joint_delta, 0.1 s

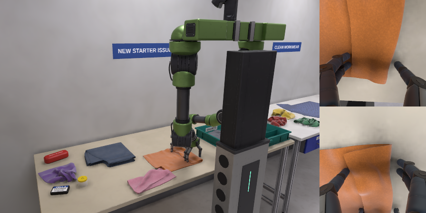R joints -12 10 69 40 -74 92, 504 -65 20, 0 -1 -100, 1 -100 1, 109, tips 0 -63 145, 12 62 147, -12 63 147. L joints -41 -5 87 36 -57 117, 336 -71 21, 0 -2 -100, 0 -100 2, 100, tips 0 59 146, 12 -59 147, -12 -58 147. Torso joints 788. Base. Camera -802 878 815, 83 -49 -28, -51 -86 0

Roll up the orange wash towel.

R509499500499495493492t500505500i500495500m500495500 L495506492505504503488t500492500i500504500m500505500 B500500500
